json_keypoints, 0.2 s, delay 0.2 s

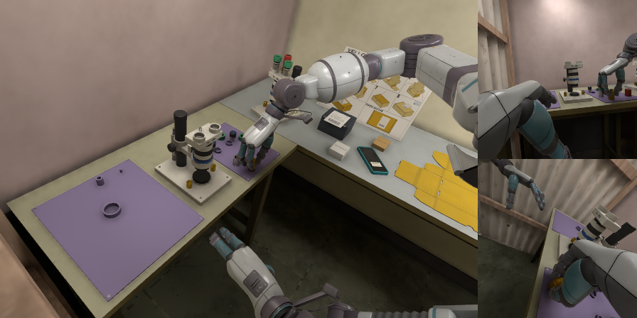R 558 -310 37, 0 -1 -100, 50 87 -1, 16, tips 22 37 154, 34 73 155, 9 74 155. L 458 18 31, 32 -60 -73, -89 9 -46, 119, tips 21 14 152, 30 -130 154, 6 -130 154. Base. Camera 402 366 636, 22 -72 -65, -91 -39 13
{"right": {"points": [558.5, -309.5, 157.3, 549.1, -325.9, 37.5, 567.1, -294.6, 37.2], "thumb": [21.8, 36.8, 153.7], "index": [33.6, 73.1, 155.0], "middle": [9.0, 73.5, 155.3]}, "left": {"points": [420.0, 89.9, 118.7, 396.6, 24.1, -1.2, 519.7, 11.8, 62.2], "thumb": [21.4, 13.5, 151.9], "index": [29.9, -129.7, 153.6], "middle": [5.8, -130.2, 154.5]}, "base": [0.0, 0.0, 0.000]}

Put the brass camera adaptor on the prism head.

{"right": {"points": [558.4, -309.5, 173.5, 552.9, -319.1, 53.5, 563.1, -301.3, 53.4], "thumb": [22.6, 48.3, 150.6], "index": [32.8, 68.9, 153.0], "middle": [8.2, 67.6, 152.1]}, "left": {"thumb": [21.3, 13.5, 151.9], "index": [30.0, -129.6, 153.6], "middle": [5.8, -130.1, 154.5]}, "base": [0.1, 0.1, 0.000]}
